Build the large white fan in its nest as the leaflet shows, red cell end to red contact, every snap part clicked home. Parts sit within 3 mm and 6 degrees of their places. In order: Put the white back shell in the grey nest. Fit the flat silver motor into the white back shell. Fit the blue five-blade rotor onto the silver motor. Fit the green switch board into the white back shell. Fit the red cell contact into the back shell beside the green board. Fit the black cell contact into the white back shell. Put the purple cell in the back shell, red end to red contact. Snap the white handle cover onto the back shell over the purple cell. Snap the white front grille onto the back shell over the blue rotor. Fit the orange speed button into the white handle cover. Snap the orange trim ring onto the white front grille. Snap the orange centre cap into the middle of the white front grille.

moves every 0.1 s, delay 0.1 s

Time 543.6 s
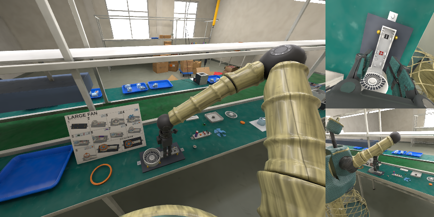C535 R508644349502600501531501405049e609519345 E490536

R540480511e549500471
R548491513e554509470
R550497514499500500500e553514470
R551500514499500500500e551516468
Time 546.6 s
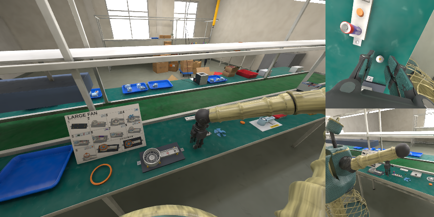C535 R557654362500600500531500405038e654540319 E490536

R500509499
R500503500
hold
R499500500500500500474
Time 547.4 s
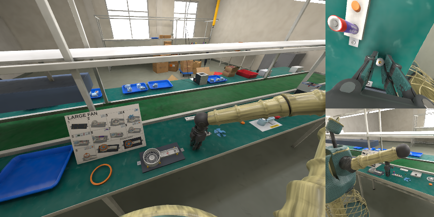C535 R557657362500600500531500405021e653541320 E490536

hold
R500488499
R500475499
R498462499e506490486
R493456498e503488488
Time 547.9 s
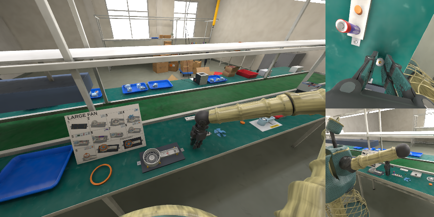C535 R557650362500600500531500405021e655538316 E490536

R478462494e490480502
R463474489e474474518
R452487487e462474529
R449496486e457478533
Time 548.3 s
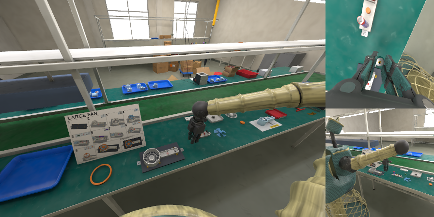C535 R546636359500600500531500405021e645528321 E490536

R448500485e454481534
R448501485e451483533
R447501485e449485531
R447501485e448487529
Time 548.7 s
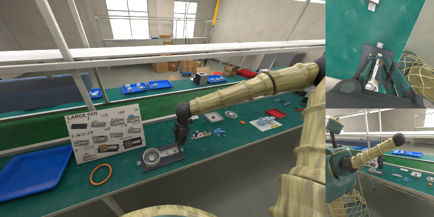C535 R523635352501600500531500405021e623519336 E490536

R447500485e447489526
R447500485e446491524
R448502485e445493522
R450507486e446497521
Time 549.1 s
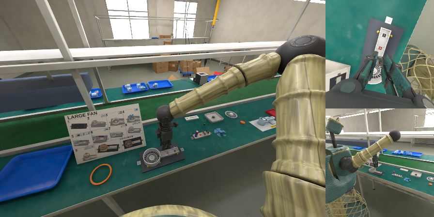C535 R501635346501600500531500405021e599514347 E490536

R461521490e453507520
R474534493e462516520
R488534497
R497526499
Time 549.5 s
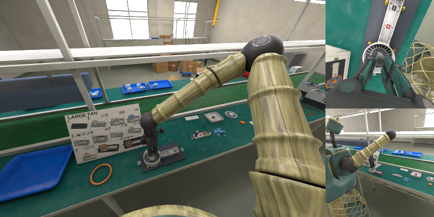C535 R486645342501600500531500405021e581519354 E490536

R500514500500500501500
hold
hold
hold
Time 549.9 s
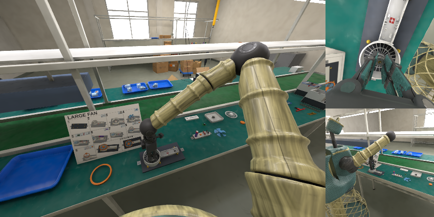C535 R486651342500600500531500405021e580520356 E490536

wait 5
R499501500
R499502500
R499504500
R499505500
R500505500
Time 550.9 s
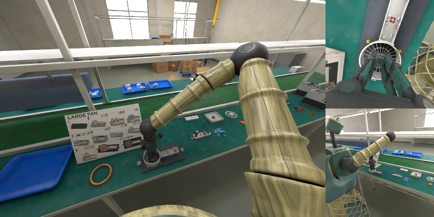C535 R485652342500600500531500405021e579521356 E490536

R500505500
R500500500
hold
hold
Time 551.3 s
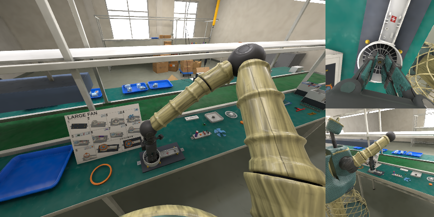C535 R486653342500600500531500405021e579521356 E490536

hold
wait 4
R500500499
hold
hold
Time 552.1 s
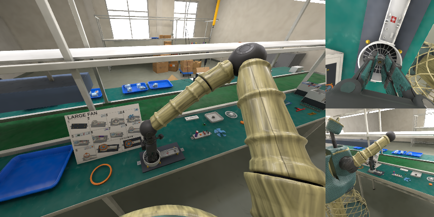C535 R486653342500600500531500405021e579521356 E490536

R500500500
R500500501
hold
R499500501
R498500500
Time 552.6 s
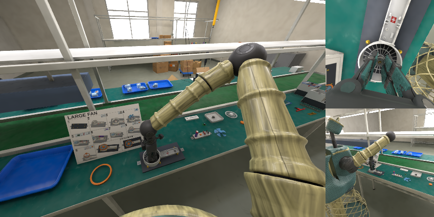C535 R486653342500600500531500405021e579521357 E490536

hold
R499500499
R499500499
hold
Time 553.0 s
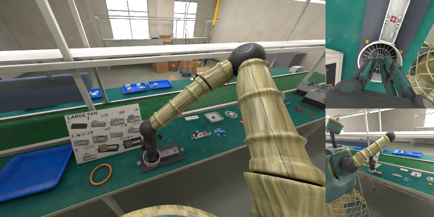C535 R485653342500600500531500405021e578521357 E490536

hold
R500500500
hold
hold
hold
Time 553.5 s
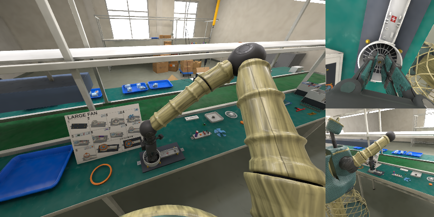C535 R485653342500600500531500405021e578521357 E490536

hold
R501500500
hold
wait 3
R500502499
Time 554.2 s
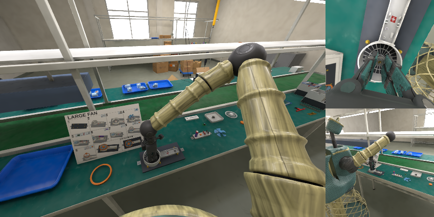C535 R486653342500600500531500405021e579521357 E490536

hold
R500501500
R500500500
hold
hold
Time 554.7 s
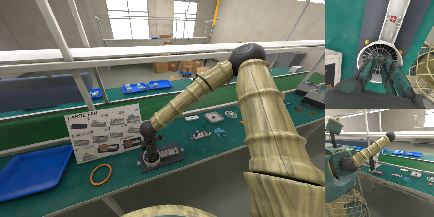C535 R486654342500600500531500405021e578522357 E490536

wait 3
R499502500
R499504500
R500506500
R500508500
R500510500
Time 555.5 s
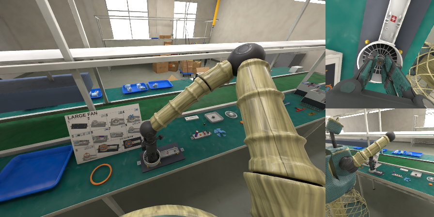C535 R486654342500600500531500405020e578522357 E490536

R500511500
R499512500
R499514500
hold
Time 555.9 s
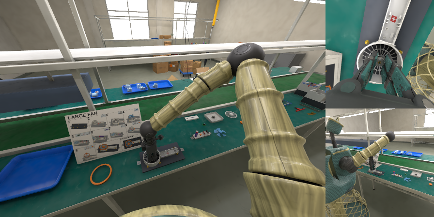C535 R486655343500600501531501405021e577522357 E490536

hold
R499506500499500501510
R499501500499500501512
R499500500500500500500
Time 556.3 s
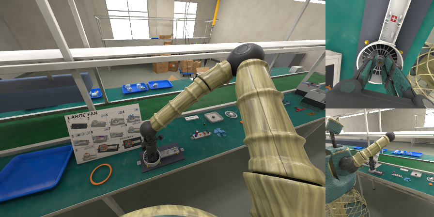C535 R486655342500600500531500405033e578522357 E490536

hold
R500499499
hold
hold
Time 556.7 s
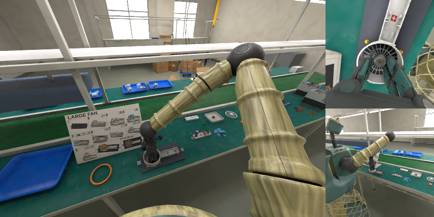C535 R486655342500600500531500405033e577521357 E490536

hold
R500488500e507496497
R501475501500500500523e513489492
R506464502e522482486
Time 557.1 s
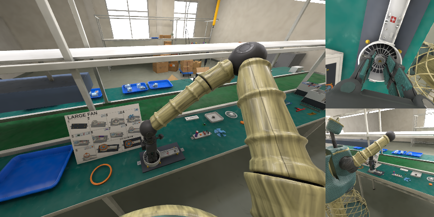C535 R486650342500600500531500405033e580519355 E490536

R512459505e531481481
R527470511e543489481
R541485517e552499481
R549495521e555506481
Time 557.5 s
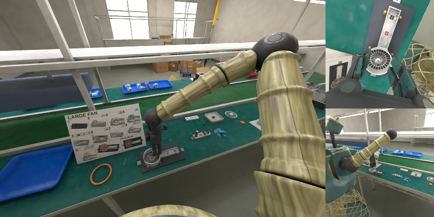C535 R497637347500600500531500405056e598514347 E490536

R551499521e554509480
R550499521e552510478
R549500521e550513477
R550500521e547514475
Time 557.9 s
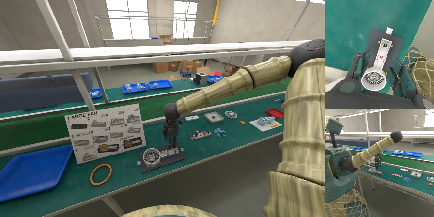C535 R519636356499600500531500405056e622519337 E490536

R550500521e545514474
R550500521e542515473
R549500521e539516472
R550501521e537518472
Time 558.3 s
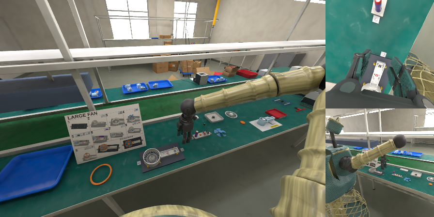C535 R541636365499600499531500405056e642526325 E490536

R550500522e535518472
R550500522e532519473
R550500522e529519473
R550500521e526519474
